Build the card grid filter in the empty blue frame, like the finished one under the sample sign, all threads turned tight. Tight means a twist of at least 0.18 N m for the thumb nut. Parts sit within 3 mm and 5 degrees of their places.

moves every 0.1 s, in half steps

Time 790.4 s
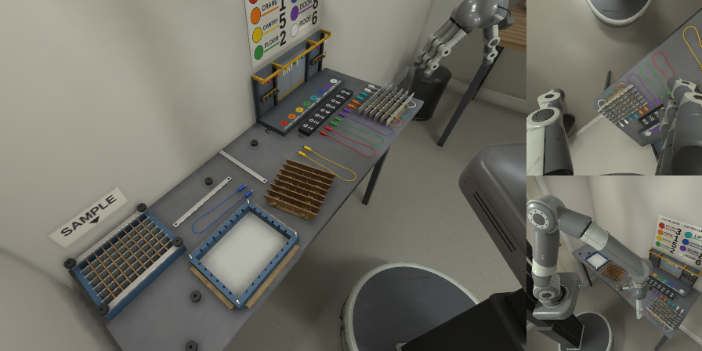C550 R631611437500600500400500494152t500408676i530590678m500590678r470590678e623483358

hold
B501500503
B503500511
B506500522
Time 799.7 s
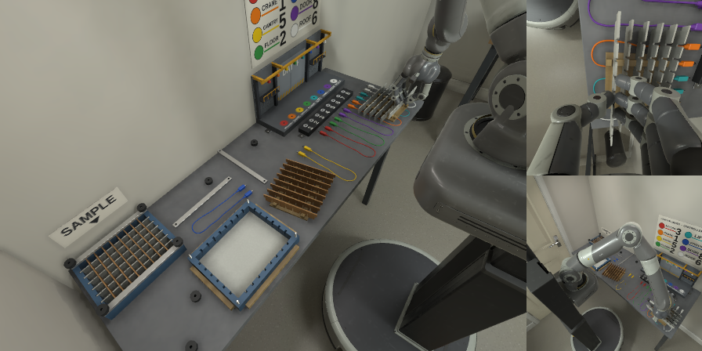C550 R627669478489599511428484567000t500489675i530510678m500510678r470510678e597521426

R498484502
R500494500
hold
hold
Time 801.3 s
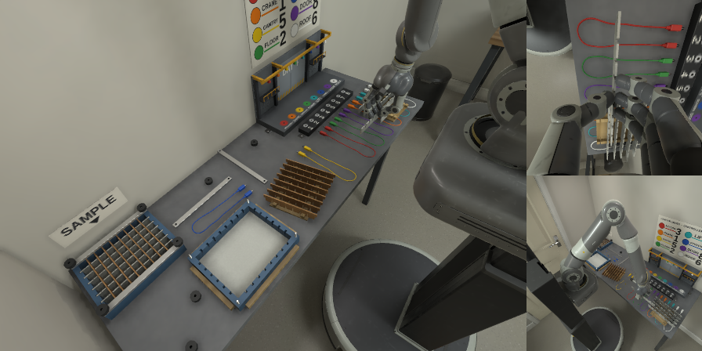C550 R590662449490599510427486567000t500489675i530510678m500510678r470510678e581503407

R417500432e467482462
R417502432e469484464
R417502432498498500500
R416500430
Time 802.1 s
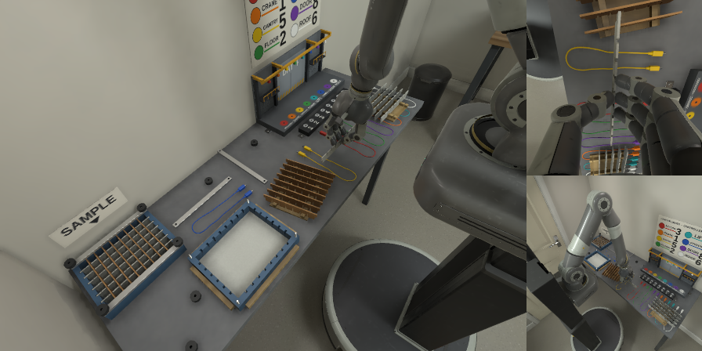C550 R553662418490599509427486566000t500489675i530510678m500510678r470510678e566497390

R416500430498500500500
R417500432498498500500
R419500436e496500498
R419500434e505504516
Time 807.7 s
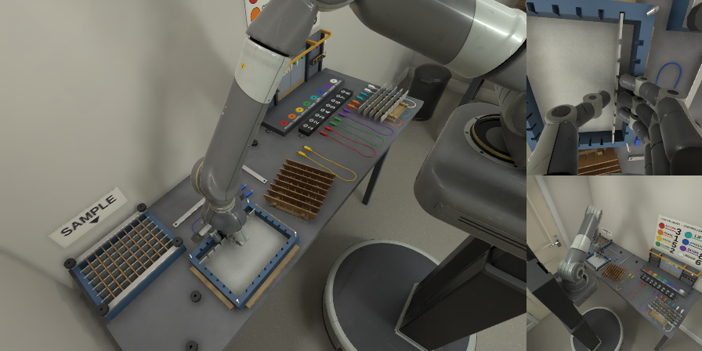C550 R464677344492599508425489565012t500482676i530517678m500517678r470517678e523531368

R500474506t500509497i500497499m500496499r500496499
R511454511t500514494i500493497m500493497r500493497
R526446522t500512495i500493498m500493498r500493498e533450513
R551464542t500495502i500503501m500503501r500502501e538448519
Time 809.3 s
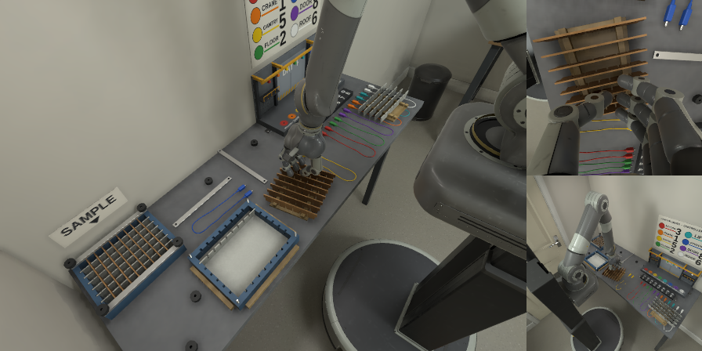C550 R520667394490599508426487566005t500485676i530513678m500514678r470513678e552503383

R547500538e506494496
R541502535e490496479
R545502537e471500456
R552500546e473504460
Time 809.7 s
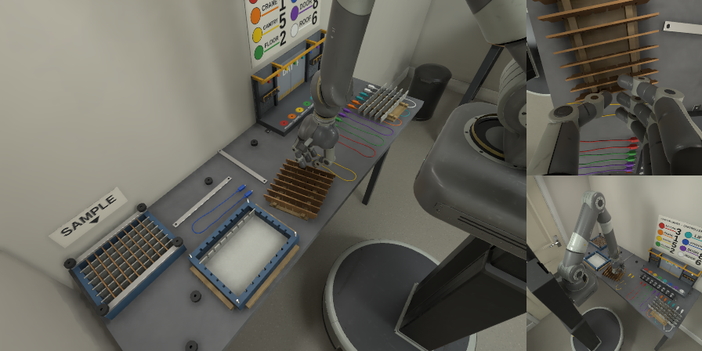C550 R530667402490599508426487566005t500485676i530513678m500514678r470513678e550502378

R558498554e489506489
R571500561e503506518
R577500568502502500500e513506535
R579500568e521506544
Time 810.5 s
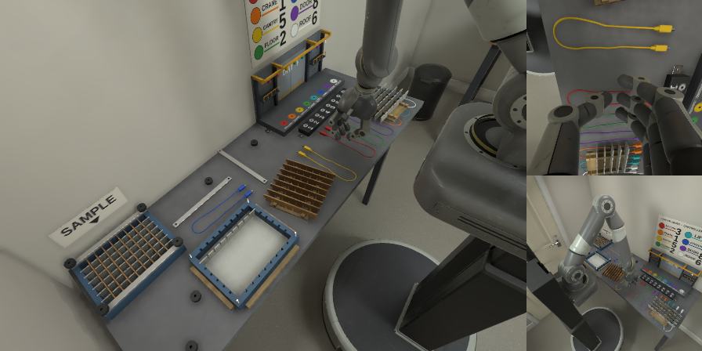C550 R564667432490599509427486567005t500485676i530513678m500514678r470513678e557505393

R579498568
R579498568500502500500
R579500568
R579500568
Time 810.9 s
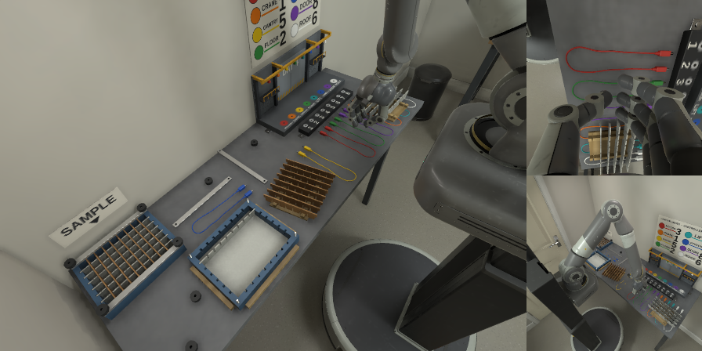C550 R582667447490599509427486567005t500485676i530513678m500514678r470513678e565508403

R579500568502500502500
R580500570
R579500568
R577498568e527530538
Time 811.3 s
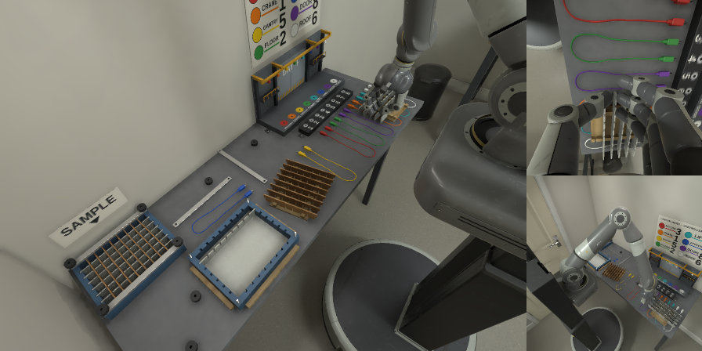C550 R599667463489599510427485567005t500485676i530513678m500514678r470513678e574513414

R579498568500502500500
R580500570
R579500568502502500500
R569508557
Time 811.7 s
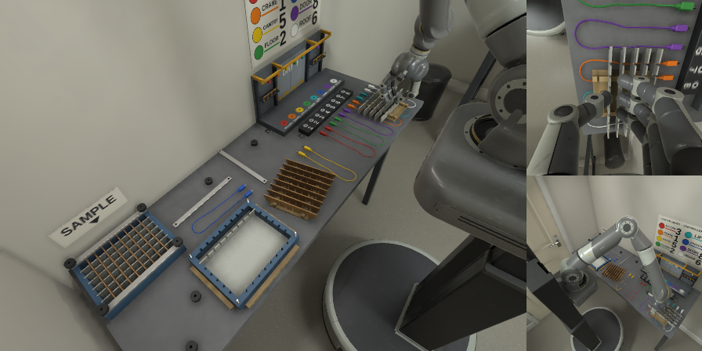C550 R617667478489599510428485568005t500485676i530513678m500514678r470513678e582521423

R552518544
R528524526e516532523
R509524509e505522514
R500516500e502510506
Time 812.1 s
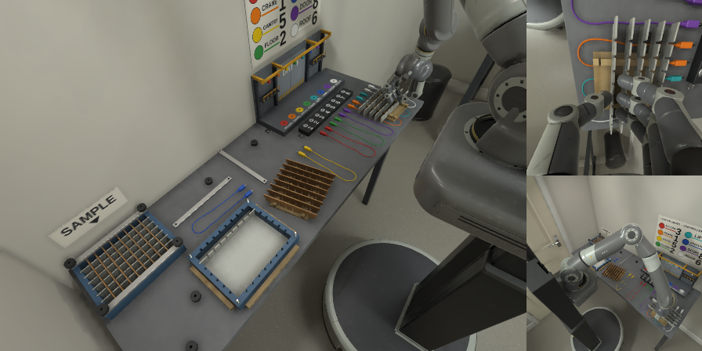C550 R622672483489599510428485568005t500485676i530513678m500514678r470513678e587528428

Re500502500
hold
hold
R498508500
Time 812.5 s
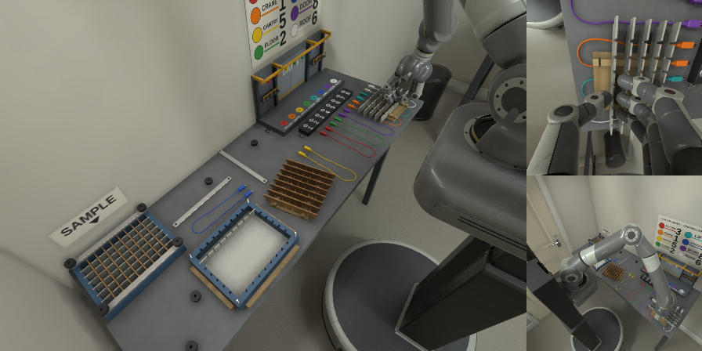C550 R622672483489599511428485568005t500485676i530513678m500514678r470513678e587529428

R498516500
R498520500
R496520500
R498518500
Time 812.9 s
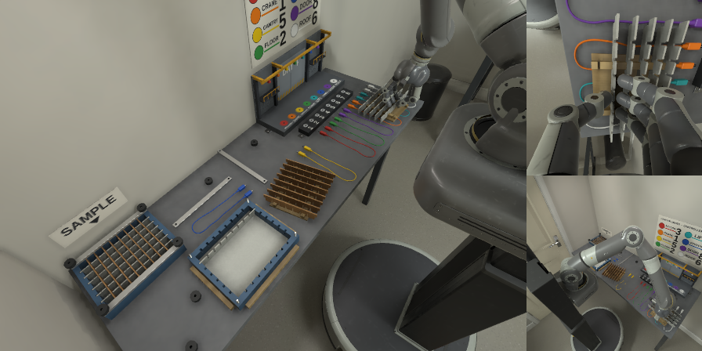C550 R622677483489599510428485568005t500485676i530513678m500514678r470513678e588531430

R500514500
hold
hold
hold
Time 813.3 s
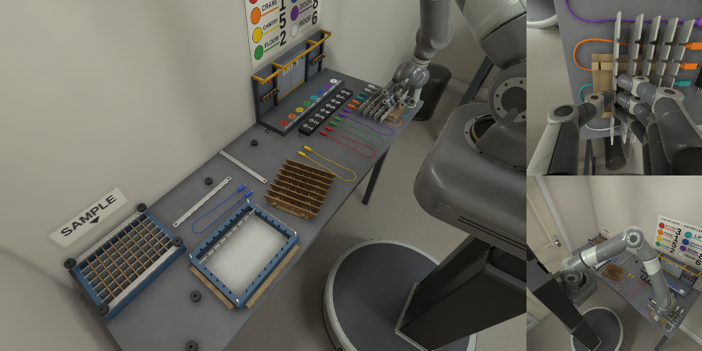C550 R622678483489599511428485568005t500485676i530513678m500513678r470513678e588532430

Rt500505500i500496500m500496500r500495500
hold
Ri500496500m500495500r500495500
Rt500501500i500499500m500499500r500499500
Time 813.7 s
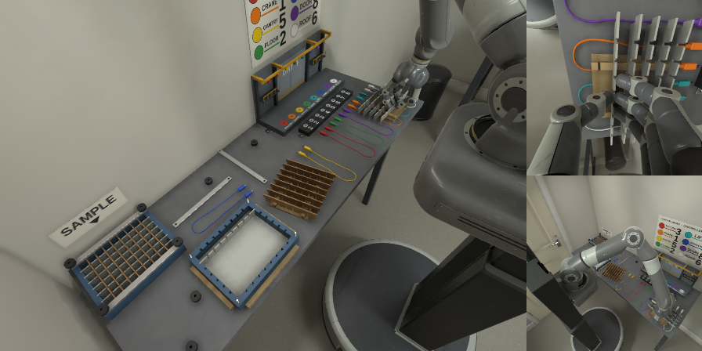C550 R622678483489599511428485568000t500487676i530510678m500510678r470510679e588532430

Rt500507497i500497499m500497499r500497499
Rt500512494i500495497m500495497r500494497
R500498500t500514493i500493497m500493497r500492496
R500488500
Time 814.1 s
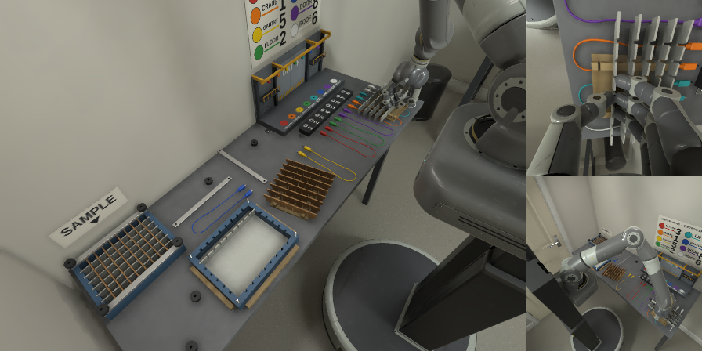C550 R622678483489599511428485568000t500488675i530510678m500510678r470510678e588532430

R502474500t500514494i500493497m500493497r500492497
R500460500
R500456500
R498464500
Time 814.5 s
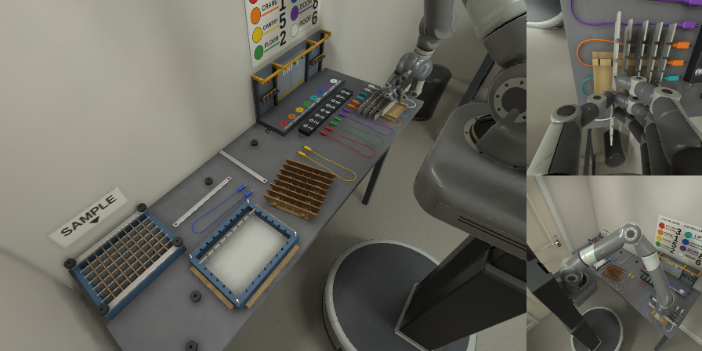C550 R622669483489599511428484568000t500489675i530510678m500510678r470510678e587527427

R500478500e491488493
R500490500e494496496
Re498500500
hold
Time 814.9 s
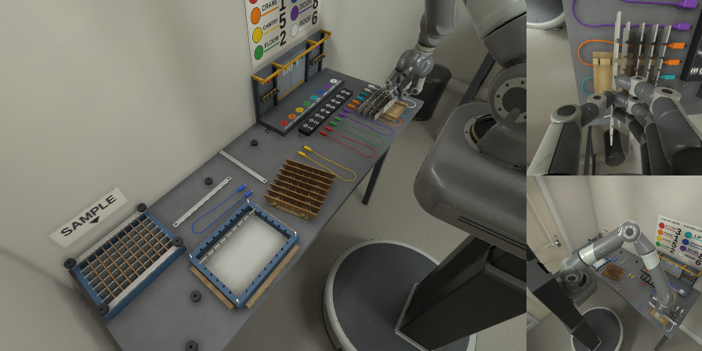C550 R622667483489599511428485568000t500489675i530510678m500510678r470510678e586525426

hold
R500488500
R496476496
R474474476
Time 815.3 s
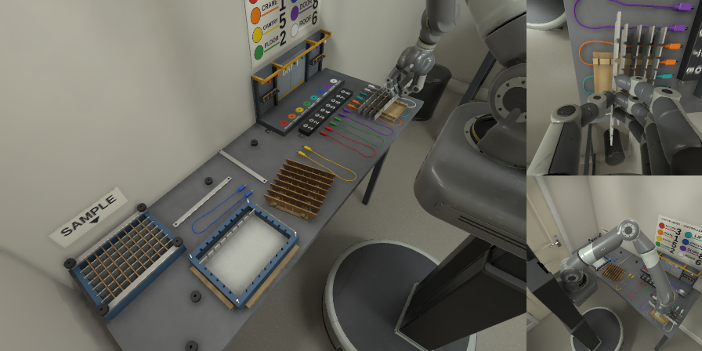C550 R621664482489599511428485568000t500489675i530510678m500510678r470510678e586523425

R450480454
R433490439e459462459
R424496430e455466457
R420500426498498498500e458466455
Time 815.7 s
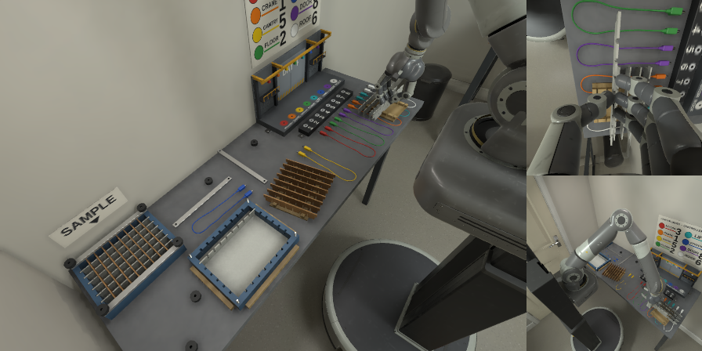C550 R606662468489599511428485568000t500489675i530510678m500510678r470510678e578515416

R420500426e462468455
R420500428e464472455
R420500428e464474455
R420502426e464476455
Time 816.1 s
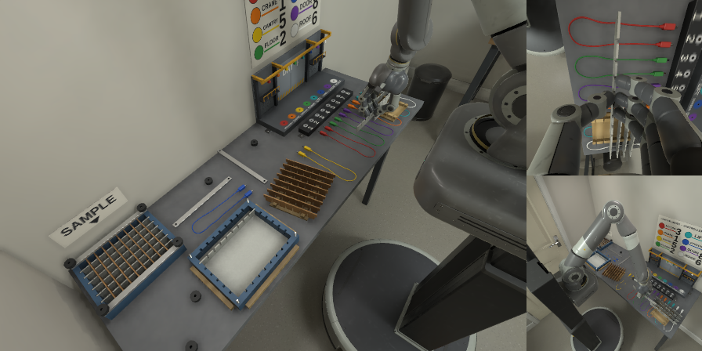C550 R588662451490599510428485567000t500489675i530510678m500510678r470510678e570507406

R420502426498498500500e466478452
R420500426
R420500426
R420500426
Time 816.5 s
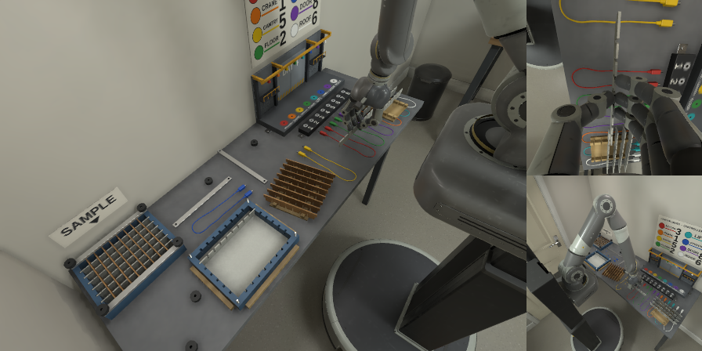C550 R570662435490599510427486567000t500489675i530510678m500510678r470510678e563503395

R420502428
R420502428498498500500
R420500428
R420500426
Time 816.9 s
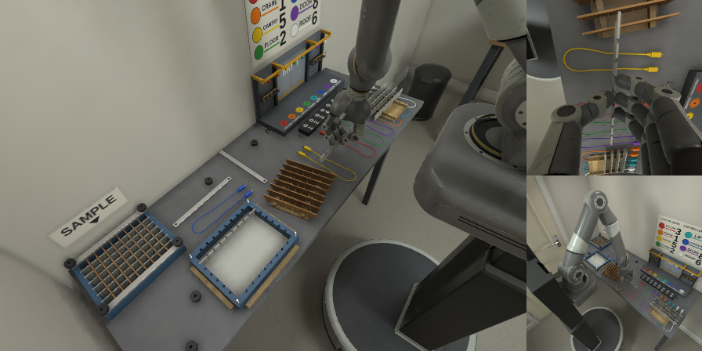C550 R552662418490599509427486566000t500489675i530510678m500510678r470510678e556500383

R422500426
R422500426498500498500
R420500428
R425500434
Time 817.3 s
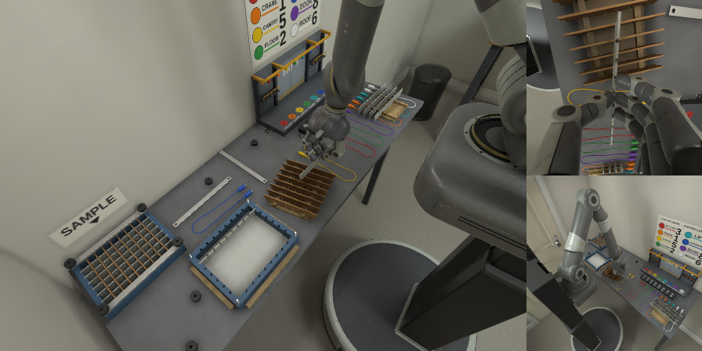C550 R534662402491599509426487567000t500489675i530510678m500510678r470510678e551499372

R429500435500498500500
R429500433
R425500432e467512416
R422498430e474512418
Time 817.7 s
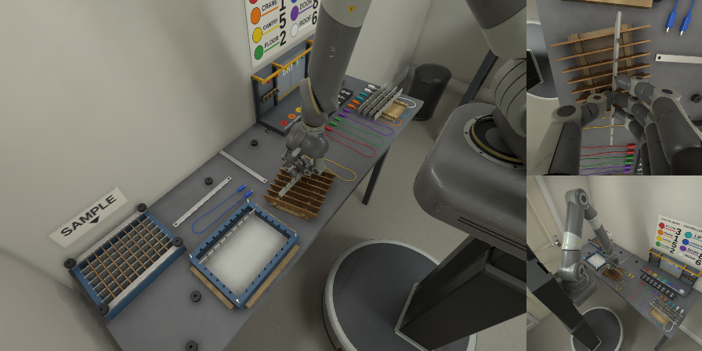C550 R518662386491599509426488566000t500489675i530510678m500510678r470510678e543501354

R422498428498500500500e476516418
R420500426e477520413
R420502428500500500500e481528405
R420500428e485532405
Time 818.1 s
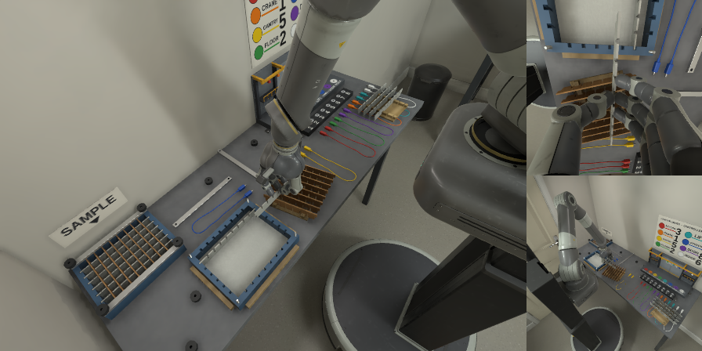C550 R500663370491599508425488566000t500489675i530510678m500510678r470510678e538506334

R420498426e489534411
R422500426
R422502428500498500500
R420500428
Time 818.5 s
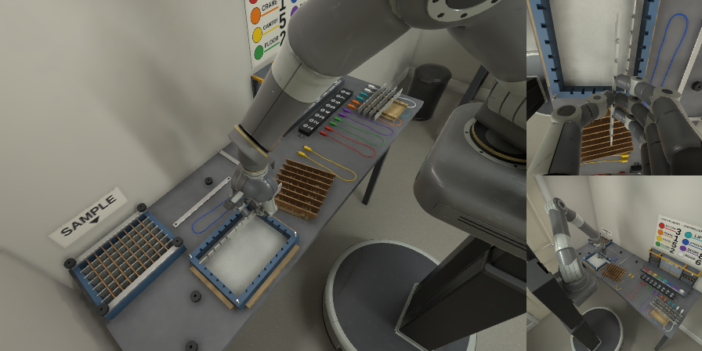C550 R482663353492599508425489565000t500489675i530510678m500510678r470510678e536514315

R420500428
R431510437498500500500
R450528452
R470536474
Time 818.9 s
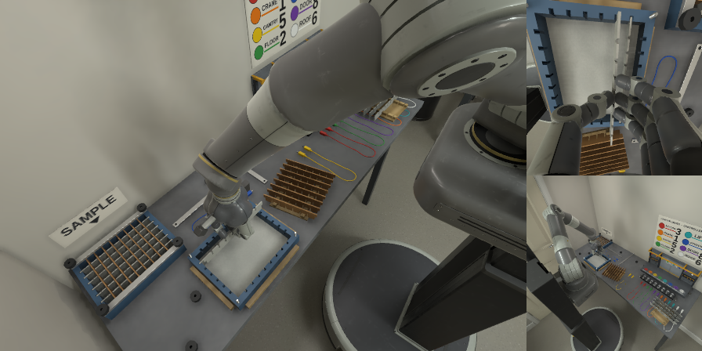C550 R469667341493599508425490565000t500489675i530510678m500510678r470510678e533524305

R489532493
R500520500
hold
hold
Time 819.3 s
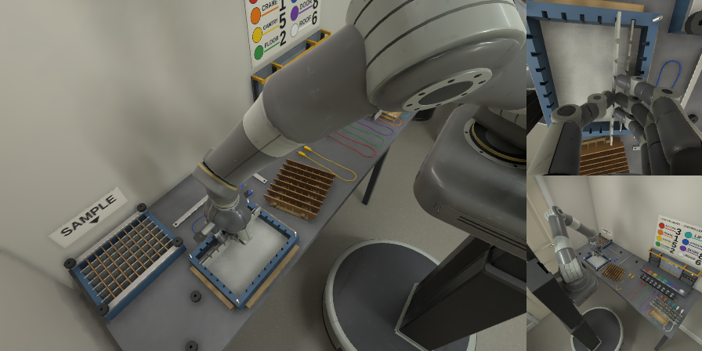C550 R468670340492599507425489565000t500489675i530510678m500510678r470510678e531527305

R500500502
hold
R498504502
R498508502
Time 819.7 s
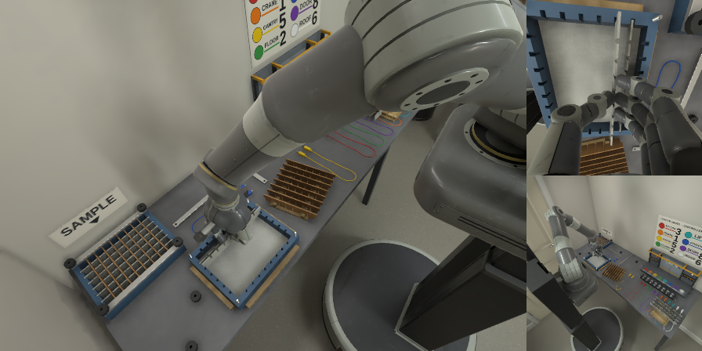C550 R468671341492599507425489565000t500489675i530510678m500510678r470510678e531527305

R498514502e494514496
R500518502
R502520500
R500520500
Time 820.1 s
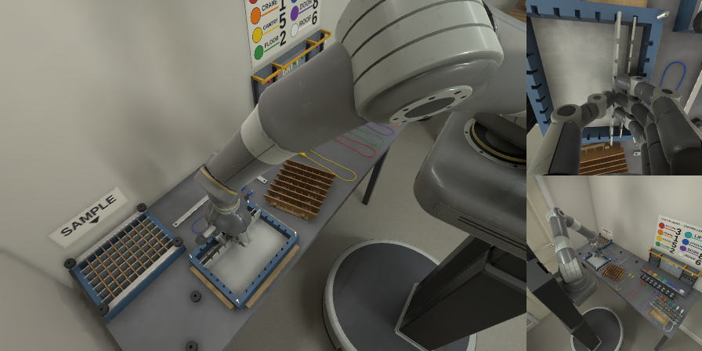C550 R468675341492599507425489565000t500489675i530510678m500510678r470510678e529530305

R500518500
R500516500
R500512500
R500504502
